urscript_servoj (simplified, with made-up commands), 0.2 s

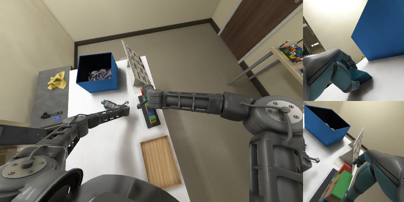R joints 90 10 -112 102 -134 53 -104, 459 122 303, 1 -1 -100, 81 59 0, 96, tips 15 -9 124, 24 102 126, 6 102 125, -10 40 65. L joints 23 33 -73 58 -10 -103 144, 387 496 36, 3 67 -74, -2 -74 -67, 30, tips 15 -27 123, 25 -72 125, 6 -73 125, -10 -43 56. Torso joints 506. Base. Head 17 69. Camera 214 17 904, 35 11 -93, 30 -95 0
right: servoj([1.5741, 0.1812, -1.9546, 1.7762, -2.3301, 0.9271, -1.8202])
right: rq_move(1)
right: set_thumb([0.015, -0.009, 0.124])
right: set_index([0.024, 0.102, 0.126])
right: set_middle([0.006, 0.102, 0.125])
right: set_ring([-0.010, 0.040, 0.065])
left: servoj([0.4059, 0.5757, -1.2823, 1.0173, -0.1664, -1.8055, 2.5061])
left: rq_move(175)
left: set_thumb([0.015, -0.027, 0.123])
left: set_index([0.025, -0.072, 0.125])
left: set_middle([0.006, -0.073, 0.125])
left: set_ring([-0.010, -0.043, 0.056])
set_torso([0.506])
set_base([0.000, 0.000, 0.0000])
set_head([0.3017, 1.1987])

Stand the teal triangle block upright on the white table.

right: servoj([1.5882, 0.2069, -1.9534, 1.7959, -2.3187, 0.9239, -1.8323])
right: rq_move(2)
right: set_middle([0.006, 0.103, 0.125])
right: set_ring([-0.010, 0.040, 0.066])
left: servoj([0.4032, 0.5614, -1.2823, 1.0107, -0.1645, -1.8014, 2.5072])
left: rq_move(215)
left: set_thumb([0.016, -0.033, 0.122])
left: set_index([0.024, -0.067, 0.125])
left: set_middle([0.006, -0.068, 0.124])
